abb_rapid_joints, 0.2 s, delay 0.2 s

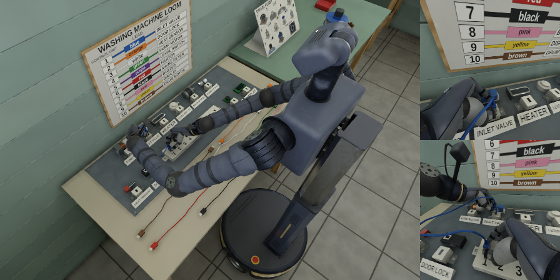R joints 43 -5 -79 68 6 -40 100, 512 248 62, -2 66 -76, 100 4 1, 4, tips 16 34 124, 16 60 125, 7 45 63, -10 43 56, -22 42 51. L joints 38 38 -42 58 90 -35 3, 665 279 63, 8 -62 -78, -99 -10 -2, 5, tips 15 -33 124, 15 -61 125, 7 -45 63, -10 -43 56, -22 -42 51. Torso joints 783. Base. Camera -136 693 1194, 39 -43 -81, -72 -69 3
T_ROB_R: MoveAbsJ [42.8,-4.7,-78.9,67.5,6.3,-39.6,100.4], vmax, fine, tool0;
T_ROB_R: g_MoveTo 3.6;
T_ROB_R: Set_thumb [15.6,34.3,124.0];
T_ROB_R: Set_index [16.1,60.4,124.8];
T_ROB_R: Set_middle [6.9,45.5,63.0];
T_ROB_R: Set_ring [-9.8,42.8,55.7];
T_ROB_R: Set_little [-21.8,41.7,50.8];
T_ROB_L: MoveAbsJ [38.0,38.5,-41.8,58.3,90.1,-34.9,2.9], vmax, fine, tool0;
T_ROB_L: g_MoveTo 4.6;
T_ROB_L: Set_thumb [14.6,-33.3,124.0];
T_ROB_L: Set_index [15.5,-61.0,125.2];
T_ROB_L: Set_middle [6.7,-44.7,62.9];
T_ROB_L: Set_ring [-9.9,-42.7,55.7];
T_ROB_L: Set_little [-21.9,-41.6,50.7];
Set_torso [783.2];
Set_base [0.0,0.0,0.0];

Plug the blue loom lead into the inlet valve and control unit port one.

T_ROB_R: MoveAbsJ [44.7,-4.7,-82.6,65.9,6.9,-38.5,104.1], vmax, fine, tool0;
T_ROB_R: g_MoveTo 0.0;
T_ROB_R: Set_thumb [17.6,53.3,117.0];
T_ROB_R: Set_index [19.3,41.2,116.7];
T_ROB_R: Set_middle [6.9,45.5,63.2];
T_ROB_R: Set_ring [-9.9,43.0,55.4];
T_ROB_R: Set_little [-21.5,41.7,50.9];
T_ROB_L: MoveAbsJ [37.6,37.4,-41.2,56.3,91.5,-34.7,0.3], vmax, fine, tool0;
T_ROB_L: g_MoveTo 0.0;
T_ROB_L: Set_thumb [17.2,-56.5,114.9];
T_ROB_L: Set_index [19.1,-37.8,115.2];
T_ROB_L: Set_middle [6.6,-44.8,62.9];
T_ROB_L: Set_ring [-10.0,-43.0,55.4];
T_ROB_L: Set_little [-21.5,-41.6,50.8];
Set_base [0.2,0.0,0.0];
